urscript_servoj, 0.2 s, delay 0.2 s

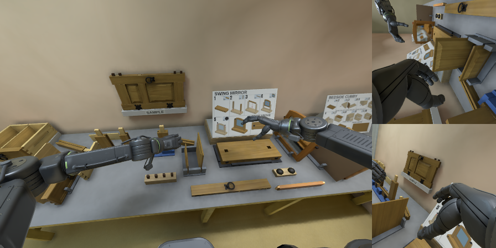R joints 69 86 -85 101 155 -32 -55, 499 -330 306, 17 55 -82, 82 39 42, 71, tips 13 -2 105, 18 81 105, 3 81 105, -11 81 102, -23 80 90. L joints 68 42 -91 115 27 -35 -6, 519 22 228, 71 -3 -71, -1 100 -5, 30, tips 13 -18 104, 18 -61 105, 3 -61 105, -10 -61 102, -23 -63 92. Torso joints 788. Base. Head -5 43. Camera 136 -8 714, 73 -7 -68, -9 -100 0
servoj([1.2089, 1.5093, -1.4796, 1.7560, 2.7025, -0.5512, -0.9661]) # right
rq_move(31) # right
set_thumb([0.013, -0.002, 0.105]) # right
set_index([0.018, 0.081, 0.105]) # right
set_middle([0.003, 0.081, 0.105]) # right
set_ring([-0.011, 0.081, 0.102]) # right
set_little([-0.023, 0.080, 0.090]) # right
servoj([1.1822, 0.7399, -1.5884, 2.0151, 0.4636, -0.6147, -0.0990]) # left
rq_move(159) # left
set_thumb([0.013, -0.018, 0.104]) # left
set_index([0.018, -0.061, 0.105]) # left
set_middle([0.003, -0.061, 0.105]) # left
set_ring([-0.010, -0.061, 0.102]) # left
set_little([-0.023, -0.063, 0.092]) # left
set_torso([0.788])
set_base([0.000, 0.000, 0.0000])
set_head([-0.0908, 0.7509])

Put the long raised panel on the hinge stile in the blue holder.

servoj([1.2075, 1.5075, -1.4803, 1.7539, 2.7047, -0.5504, -0.9694]) # right
rq_move(30) # right
set_thumb([0.012, -0.003, 0.105]) # right
set_ring([-0.011, 0.082, 0.102]) # right
set_little([-0.024, 0.082, 0.089]) # right
servoj([0.8251, 0.5736, -1.5552, 2.1451, -0.1634, -0.9028, 0.0195]) # left
set_index([0.018, -0.060, 0.105]) # left
set_ring([-0.010, -0.062, 0.102]) # left
